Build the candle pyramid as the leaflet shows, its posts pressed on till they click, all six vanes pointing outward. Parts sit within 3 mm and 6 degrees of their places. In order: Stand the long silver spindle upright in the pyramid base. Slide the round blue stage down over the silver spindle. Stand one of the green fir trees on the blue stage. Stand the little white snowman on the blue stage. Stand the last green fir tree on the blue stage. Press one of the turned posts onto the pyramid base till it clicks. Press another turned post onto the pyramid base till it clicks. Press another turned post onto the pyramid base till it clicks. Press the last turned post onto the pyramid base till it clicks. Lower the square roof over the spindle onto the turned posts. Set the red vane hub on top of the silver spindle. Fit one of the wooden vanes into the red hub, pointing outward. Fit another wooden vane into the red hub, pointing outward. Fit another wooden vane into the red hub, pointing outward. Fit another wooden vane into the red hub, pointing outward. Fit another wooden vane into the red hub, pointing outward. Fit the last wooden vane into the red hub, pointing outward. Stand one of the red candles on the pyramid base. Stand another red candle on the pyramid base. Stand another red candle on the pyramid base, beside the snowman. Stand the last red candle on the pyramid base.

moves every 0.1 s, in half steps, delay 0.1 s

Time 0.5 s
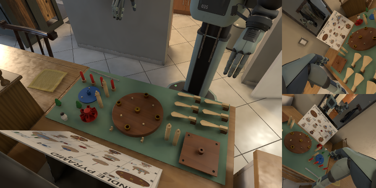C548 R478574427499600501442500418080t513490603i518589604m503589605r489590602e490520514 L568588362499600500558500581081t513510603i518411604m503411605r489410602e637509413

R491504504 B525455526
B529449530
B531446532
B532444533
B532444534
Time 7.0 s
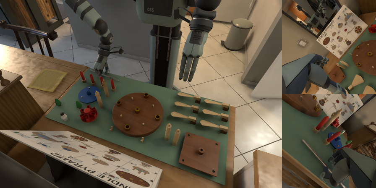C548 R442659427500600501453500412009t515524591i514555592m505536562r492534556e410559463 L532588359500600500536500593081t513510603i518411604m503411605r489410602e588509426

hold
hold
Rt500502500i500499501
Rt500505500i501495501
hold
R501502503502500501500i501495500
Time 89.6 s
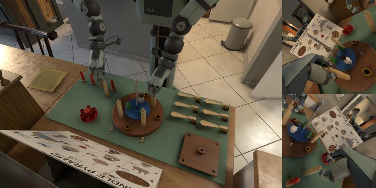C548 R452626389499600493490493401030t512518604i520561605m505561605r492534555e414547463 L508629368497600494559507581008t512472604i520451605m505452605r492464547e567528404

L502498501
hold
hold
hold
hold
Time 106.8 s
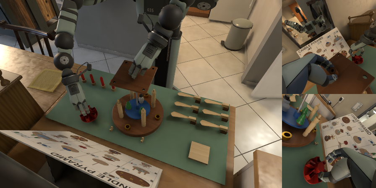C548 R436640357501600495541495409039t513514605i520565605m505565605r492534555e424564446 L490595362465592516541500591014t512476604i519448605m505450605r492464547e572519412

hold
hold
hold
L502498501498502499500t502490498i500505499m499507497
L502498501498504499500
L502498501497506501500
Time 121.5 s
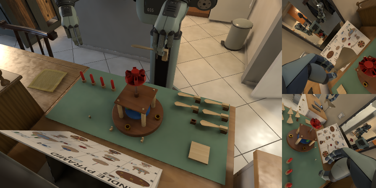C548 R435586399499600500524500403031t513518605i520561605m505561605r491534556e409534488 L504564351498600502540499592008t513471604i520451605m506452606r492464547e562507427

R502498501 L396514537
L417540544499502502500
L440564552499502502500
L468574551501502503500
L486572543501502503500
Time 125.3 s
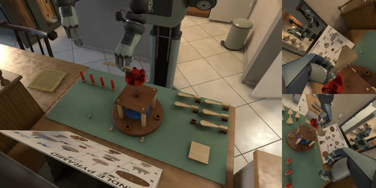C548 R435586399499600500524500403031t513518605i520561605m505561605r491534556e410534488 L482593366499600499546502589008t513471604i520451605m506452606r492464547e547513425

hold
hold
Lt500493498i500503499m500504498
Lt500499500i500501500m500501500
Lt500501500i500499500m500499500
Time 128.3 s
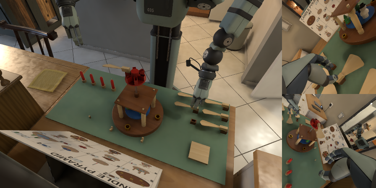C548 R436586399499600500524500403031t513518605i520561605m505561605r491534556e410534488 L553643364500600499538501593021t513477605i520444605m506443605r492466555e594534404

L505516503
L502504501
hold
hold
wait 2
L499498502
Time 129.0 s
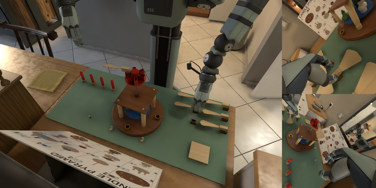C548 R436586399499600500524500403031t513518605i520561605m505561605r491534556e409534488 L553645364500600499538501593021t513477605i520444605m506443605r492466555e595536403

L496498503
hold
hold
hold
L501508503500498500500
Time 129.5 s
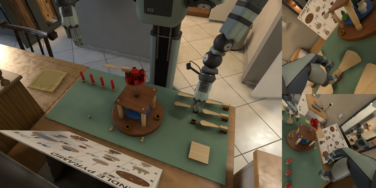C548 R436586399499600500524500403031t513518605i520561605m505561605r491534556e409533488 L553645364500600499538501593021t513477605i520444605m506443605r492466555e594536403

L500516504t500498500i500501500m499501500
L500516504502498501500t500495500i500504500m499504500
L498512504t500495500
Lt500495500i500504500m500504500
Lt500495500i500504500m500504500
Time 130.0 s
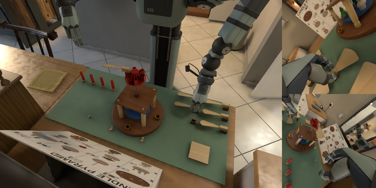C548 R436586399499600500524500403031t513518605i520561605m505561605r491534556e410533488 L553649365500600500536500593013t513473605i520448605m505447605r492466555e593538401

Lt500495500i500504500m500504500
Lt500500499i500505500m500504500
Lt500497499i500501500m500501500
Lt501492497i499502499m500502499r500500499
L501500503t501486496i499503498m500503498r500500497
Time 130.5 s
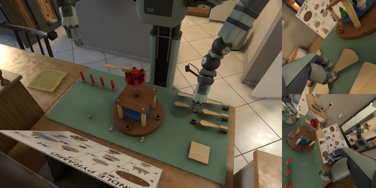C548 R436586399499600500524500403031t513518605i520561605m505561605r491534556e409533488 L553649365500600500536500593009t513472605i520450606m505450605r492466555e593538401

Li499504498m500504498
L501496503i499505498
L502476501m500505498r500500498
L499454502i499506498r500500498
L496432503500502500500r500500498
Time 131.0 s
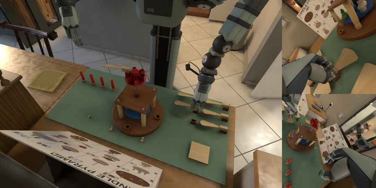C548 R436586399499600500524500403031t513518605i520561605m505561605r491534556e409533488 L553644365500600500536500593008t513470604i520449605m505449605r492466551e594534404

L488418505500506500500
L468412505500518500500r500500498
L446410507502530501500
L437410507502534501500
L434410508502534501500r500499498e490464535
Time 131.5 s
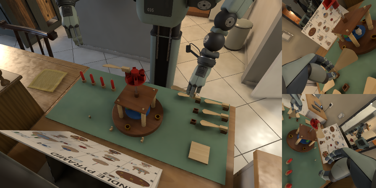C548 R436586399499600500524500403031t513518605i520561605m505561605r491534556e410533488 L542620366499600501554500584008t513470604i520449605m505449605r492466549e593519416

L434410508502534501500
L434410508501536503500
L432414509501536503500
L427420509502538501500r499499500
L416430509504542502500
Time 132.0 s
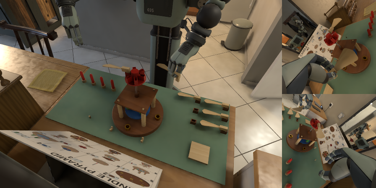C548 R436586399499600500524500403031t513518605i520561605m505561605r491534556e410534488 L523597368499600502580500560008t513470604i520449605m505449605r492465547e589512423

L408442510503544504500
L401452510501546503500
L399462511501546503500
L407472511503542504500
L424480511502534501500
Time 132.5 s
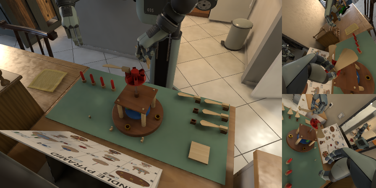C548 R435586399499600500524500403031t513518605i520561605m505561605r491534556e410534488 L496585371499600505597500522008t513470604i520450605m505449605r491464547e573514417

L453498507502522501500
L479514505501510503500
L496512503499504502500
L504504502
hold
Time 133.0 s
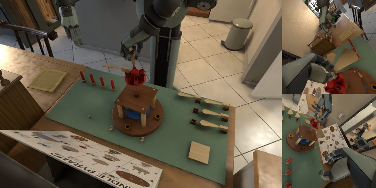C548 R435586399499600500524500403031t513518605i520561605m505561605r491534556e410534488 L489586372499600506599500511008t513470604i520450605m505449605r491464547e568517414

Lt502490497m499506497
hold
hold
hold
L504498500
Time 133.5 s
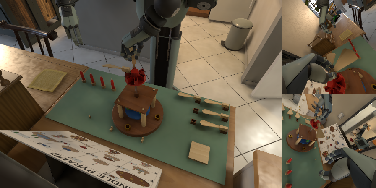C548 R435586399499600500524500403031t513518605i520561605m505561605r491534556e410534488 L489586372499600506599500511008t513470604i520450605m505450604r491464547e568517414

hold
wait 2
L504500502
L504500502502502501500
L504502502503504504500
L504502502503506504500
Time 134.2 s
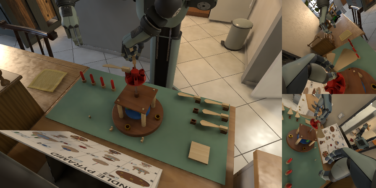C548 R435586399499600500524500403031t513518605i520561605m505561605r491534556e410534488 L489586372498600507599501510008t513470604i520450605m505450604r491464547e569517413

L504504500504506502500
L502504501t500489496m500505498
L502506501
L503508504
L504508502
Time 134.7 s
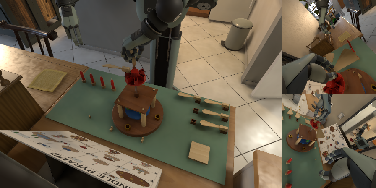C548 R435586399499600500524500403031t513518605i520561605m505561605r491534556e410534488 L490588372497600508600502507008t513470604i520450605m505450605r491464547e569519412

L504510502
L502510501
L502510501
L502510501499500502500
L504510502
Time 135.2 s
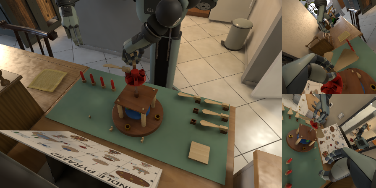C548 R435586399499600500524500403031t513518605i520561605m505561605r491534556e410534488 L489591371497600508600502507008t512470604i520450605m505450605r491464547e568520411

L504508502
L504508502
hold
L502502501
L502502501
hold
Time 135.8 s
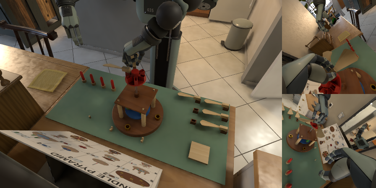C548 R435586399499600500524500403031t513518605i520561605m505561605r491534556e410534488 L490593371497600508600503507008t513470604i520450605m505450605r491464547e568520410

hold
L499502502500490500500t500495498i500503499m500503499
L496502500500478500500t499500500i500501500m500501500
L491502500500466500500t500501500i500499500m500499500
L488500498500456500500
L487498495500452500500t501500500i500498500m500498500
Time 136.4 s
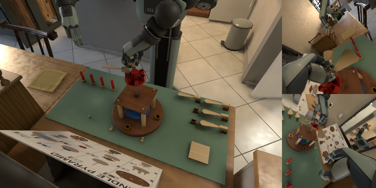C548 R435586399499600500524500403031t513518605i520561605m505561605r491534556e410534488 L488593371495600507596503527010t512472604i520449605m505449605r491464547e567518413

L487498495500450500500t500501500i500498500
L488498496500450500500t500503500i500497500m500497500
L489498492500450500500e470492513
L490498490500450500500t500503500i500499500m500499500r500501502
L492498489498450499500m500499500r500501504
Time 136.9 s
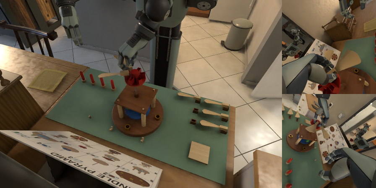C548 R435586399499600500524500403031t513518605i520561605m505561605r491534556e410534488 L483593368492600505570502571017t512475604i520446605m505446605r491464548e560514418

L493498492498456499500r501502505
L495498493499462502500t500501500i500499500r501501505
L498498495499472502500
L500494496500484500500r500500502
L503474499500492500500
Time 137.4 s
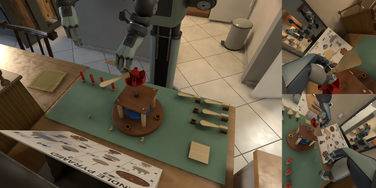C548 R435586399499600500524500403031t513518605i520561605m505561605r491534556e410534488 L481593366491600502545502589018t512476604i520445605m505445605r492466554e551514422

L511458506r500500501
L544470524499500497500r500500501
L579496543499498497500t500501500m500499500
L598518550499498497500
L604530552500498496500i500499500
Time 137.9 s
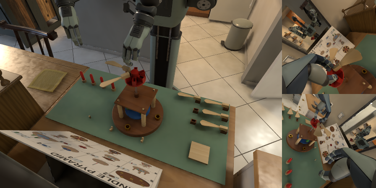C548 R435586399500600500524500403031t513518605i520561605m505561605r491534556e410534488 L493588372492600501542502591019t512476604i520445605m505445605r492466555e563507428

L603538549
L602544546502496496500t500501500
L597554534
L593566521500498496500e554520475
L589578507
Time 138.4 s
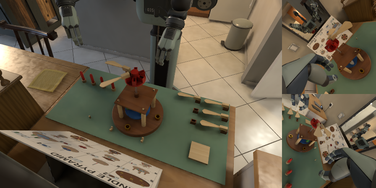C548 R435586399499600500524500403031t513518605i520561605m505561605r491534556e410534488 L523603383496600501540501592021t512478604i520444605m505444605r492466555e581507428

L586586496499498497500
L582588492499498497500
L580588491500498496500m500499500
L581590494
L579586493499498497500
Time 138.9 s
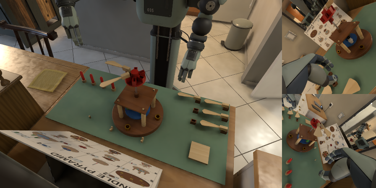C548 R435586399499600500524500403031t513518605i520561605m505561605r491534556e410534488 L543625381498600501539500592022t512478604i520444605m505444605r492466555e596522414

L575580492499496497500
L562570495
L540554497
L519536499
L506516501
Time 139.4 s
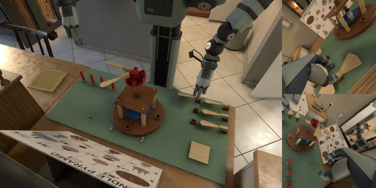C548 R436586399499600500524500403031t513518605i520561605m505561605r491534556e410534488 L559644379499600500537500593022t512478604i520444605m505443605r492466555e610539410

L499504502
hold
hold
hold
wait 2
L498496504
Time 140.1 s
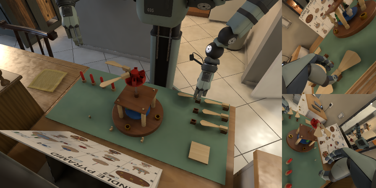C548 R436586399499600500524500403031t513518605i520561605m505561605r491534556e410534488 L559645379499600500537500593022t512478604i520444605m505443605r492466555e610539410

hold
hold
hold
L502510501
L501518503499498497500t501498500i500501500m500501500
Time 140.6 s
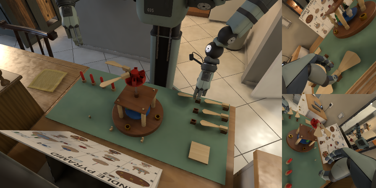C548 R436586399499600500524500403031t513518605i520561605m505561605r491534556e410534488 L559646379499600500537500593022t512478604i520444605m505443605r492466555e610540409

L499518502t501495500i500504500m500504500
L499514502
L501508503t500496500i500504500m500504500
Lt500496500i500505500m500504500
Lt500496500m500504500
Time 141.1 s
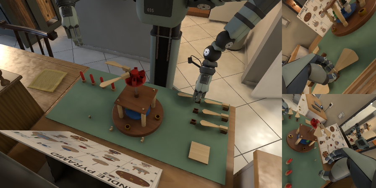C548 R436586399499600500524500403031t513518605i520561605m505561605r491534556e410534488 L558649379500600500536500593011t513472605i520449605m505449605r492466555e608542407

Lt500496500i500505500m500504500
Lt500499500i500501500m501500500
Lt500494498i499503499m500501499
Lt501490496i499504498m500503498r500500498
Lt501488496i499506498m499505498
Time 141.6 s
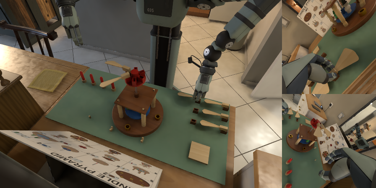C548 R436586399499600500524500403031t513518605i520561605m505561605r491534556e410534488 L558649379501600500536500593009t513471604i520450606m505450605r492466555e608542407

L501494503r500500497
L501474503m500505498e507486513
L499452502r500500498e510466524
L493430501499504502500r500500498e498444533
L482414499500508500500e492430541
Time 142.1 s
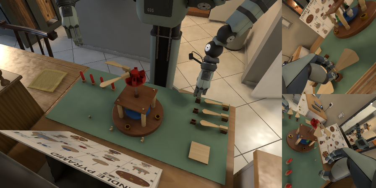C548 R436586399499600500524500403031t513518605i520561605m505561605r491534556e410533488 L557637379500600500538500592008t513471604i521451605m506450605r492466551e610535412

L461408497500520500500i498506498r500500498e480432541
L439410495500530500500e472440535
L429408493502534501500r500499498e472448530
L427408492502536501500
L430408492502536501500
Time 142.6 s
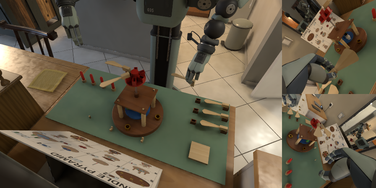C548 R435586399499600500524500403031t513518605i520561605m505561605r491534556e410533488 L542615377500600501561500579008t513471604i520451606m506450605r492465548e604519422

L430410494502536501500r500499499
L424412493501536503500
L416420491503538504500
L408432489504542502500
L402444488502544501500
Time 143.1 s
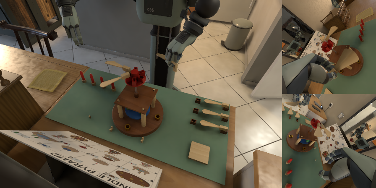C548 R436586399499600500524500403031t513518605i520561605m505561605r491534556e410534488 L520592375499600503585499552008t513471604i520451606m506450605r492464548e593513424

L397456490502546501500
L394466490503546504500
L403472491503540504500
L420478493501534503500
L448498495499524502500
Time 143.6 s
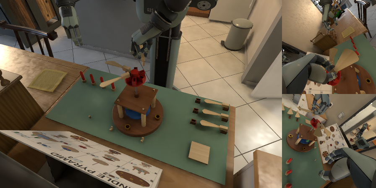C548 R435586399499600500524500403031t513518605i520561605m505561605r491534556e410533488 L492583372500600505599499515008t513471604i520451606m506450605r492464548e573516415

L480516499499510502500
L497514501
L504504502
L504498502500500500500
hold
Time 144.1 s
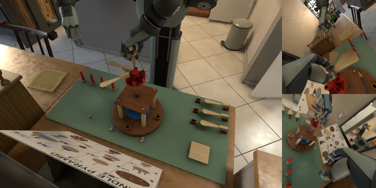C548 R436586399499600500524500403031t513518605i520561605m505561605r491534556e409534488 L489585372500600505599500510008t513471604i520451606m506450605r492464548e570518412

hold
L502500501
hold
L504500502
L506500501
hold
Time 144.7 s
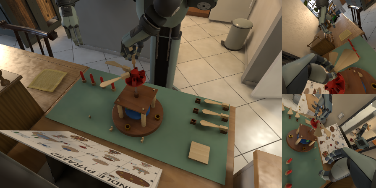C548 R435586399499600500524500403031t513518605i520561605m505561605r491534556e409534488 L489586372500600505599500510008t513471604i520451606m506450605r492464548e570518412

hold
hold
L502498501500502500500
L504498502500504500500
L505500503502506501500
L506498501501510503500
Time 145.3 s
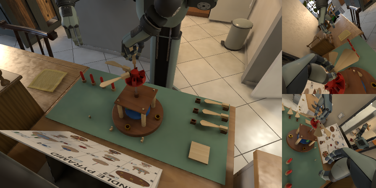C548 R435586399499600500524500403031t513518605i520561605m505561605r491534556e410534488 L490586372500600505600500507008t513471604i520451606m506450605r492464548e570518412

L507498499501512503500
L507500499502510501500
L507500499500510500500
L506498501499510502500
L504498500501508503500
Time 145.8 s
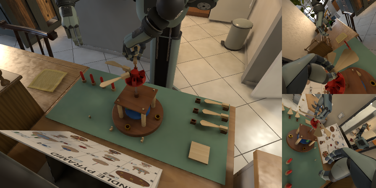C548 R435586399499600500524500403031t513518605i520561605m505561605r491534556e410534488 L491586371499600506600502496008t513471604i520451606m506450605r492464548e571520410

L504500502
L504504502500502500500
L504508502
L502510501
L501510503
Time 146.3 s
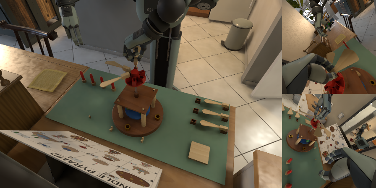C548 R435586399499600500524500403031t513518605i520561605m505561605r491534556e409534488 L491587371499600506600502495008t513471604i520451606m506450605r492464548e570521409

L503510504
L504510502
L504510502
L502510501
L502508501
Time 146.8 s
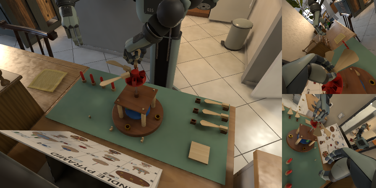C548 R435586399499600500524500403031t513518605i520561605m505561605r491534556e409534488 L491590371499600506600502495008t513471604i520451606m506450605r492464548e570522409

L504508502
L504508502
L502508501
hold
L502502501
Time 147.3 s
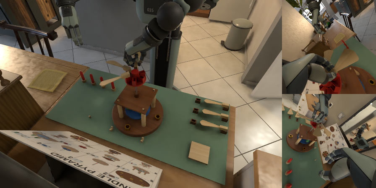C548 R435586399499600500524500403031t513518605i520561605m505561605r491534556e409534488 L491592371499600506600502495008t513471604i520451606m506450605r492464548e570522408

hold
hold
L500502500500490500500t502492498i500504499
L497502501500478500500t501497499i500502499m500501499
L493500501500466500500t499500500i500499500m500499500
